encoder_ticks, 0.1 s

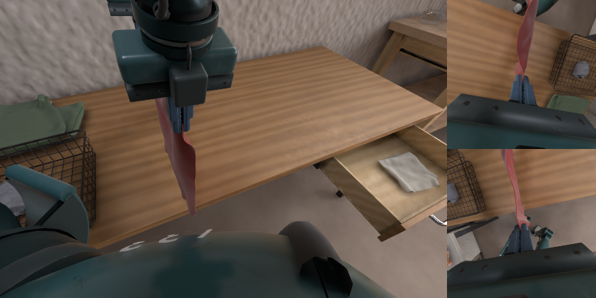R joints 130 -5 -92 95 -57 71 55, 283 160 1107, 8 21 -97, 69 -72 -9, 2. L joints 126 49 -117 76 -60 107 -112, 467 342 1104, -22 -7 -97, -69 72 10, 2. Torso joints 369. Base. Head 20 49. Camera 102 27 1294, 62 23 -75, 35 -94 0
3522,1990,1004,3132,1394,2854,2678,2,3478,2606,717,2908,1367,3264,777,2,369,0,0,2048,2278,2602

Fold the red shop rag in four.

3500,2010,978,3167,1369,2822,2683,0,3447,2591,717,2909,1360,3236,787,0,369,0,0,2048,2276,2601
